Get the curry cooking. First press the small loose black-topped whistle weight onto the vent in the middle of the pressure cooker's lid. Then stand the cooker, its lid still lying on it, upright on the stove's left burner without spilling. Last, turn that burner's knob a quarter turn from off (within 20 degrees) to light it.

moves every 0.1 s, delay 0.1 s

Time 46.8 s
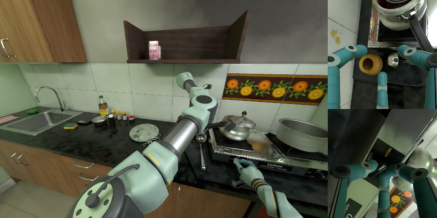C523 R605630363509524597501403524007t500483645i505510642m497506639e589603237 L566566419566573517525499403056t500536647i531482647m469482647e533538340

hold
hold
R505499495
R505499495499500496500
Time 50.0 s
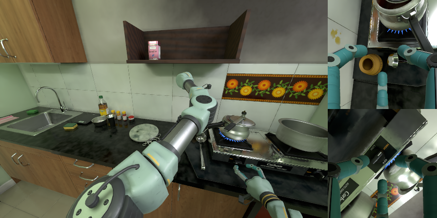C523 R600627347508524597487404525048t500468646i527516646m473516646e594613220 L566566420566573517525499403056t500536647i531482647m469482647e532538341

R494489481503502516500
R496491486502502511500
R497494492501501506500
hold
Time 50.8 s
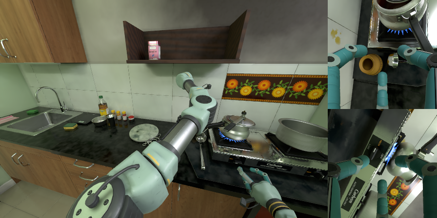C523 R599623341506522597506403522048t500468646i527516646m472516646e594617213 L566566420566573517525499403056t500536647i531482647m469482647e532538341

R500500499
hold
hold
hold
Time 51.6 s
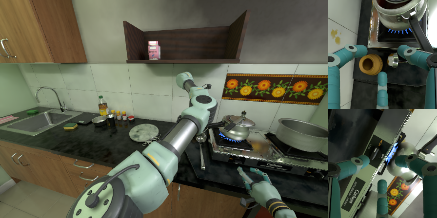C523 R599624341506522597506403522048t500468646i527516646m472516646e594617213 L566566420566573517525499403056t500536647i531482647m469482647e532538341

hold
hold
hold
hold
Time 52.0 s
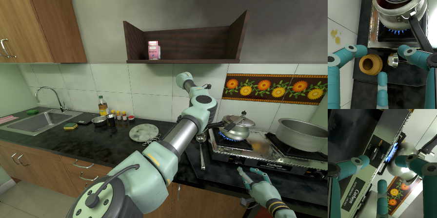C523 R599624341506522597506403522048t500468646i527516646m472516646e594617213 L566566420566573517525499403056t500536647i531482647m469482647e532538341

hold
hold
hold
hold
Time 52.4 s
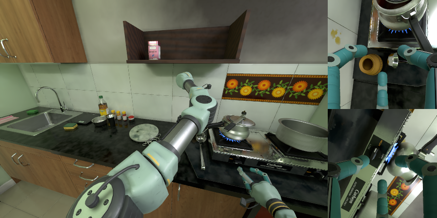C523 R599624341506522597506403522048t500468646i527516646m472516646e594617213 L566566420566573517525499403056t500536647i531482647m469482647e532538341

done
